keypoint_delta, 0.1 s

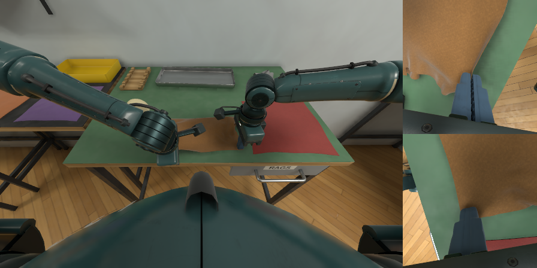R 132 395 283, 0 100 0, -10 0 99, 0. L -86 385 260, 0 90 43, 10 43 -90, 1. Base. Head 0 50. Camera 1228, 0 77 64, 100 0 0

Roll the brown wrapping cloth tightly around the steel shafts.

R500500500501500496500500504 L501500500498498505499502497 E501500
